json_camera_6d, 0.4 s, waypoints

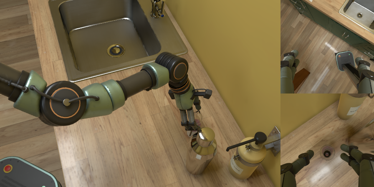R 178 73 1001, 40 62 67, -27 78 -56, 62, tips 0 -40 146, 12 38 147, -12 39 146. L -826 -487 888, 15 32 94, 77 56 -32, 126, tips 0 75 145, 12 -74 147, -12 -74 147. Camera 966, 0 -58 -81
{"right": {"position": [0.178, 0.073, 1.001], "rotation": [0.874, -0.044, -0.483, -0.270, 0.784, -0.559], "gripper": 0.062, "thumb": [0.000, -0.040, 0.146], "index": [0.012, 0.038, 0.147], "middle": [-0.012, 0.039, 0.146]}, "left": {"position": [-0.826, -0.487, 0.888], "rotation": [0.624, -0.765, 0.158, 0.766, 0.560, -0.315], "gripper": 0.126, "thumb": [0.000, 0.075, 0.145], "index": [0.012, -0.074, 0.147], "middle": [-0.012, -0.074, 0.147]}}

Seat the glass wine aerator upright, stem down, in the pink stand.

{"right": {"position": [0.174, 0.046, 0.964], "rotation": [0.874, -0.044, -0.483, -0.270, 0.784, -0.559], "gripper": 0.062, "thumb": [0.000, -0.041, 0.145], "index": [0.012, 0.039, 0.147], "middle": [-0.012, 0.039, 0.146]}, "left": {"position": [-0.826, -0.487, 0.888], "rotation": [0.624, -0.765, 0.157, 0.766, 0.560, -0.315], "gripper": 0.126, "thumb": [0.000, 0.075, 0.145], "index": [0.012, -0.074, 0.147], "middle": [-0.012, -0.074, 0.147]}}
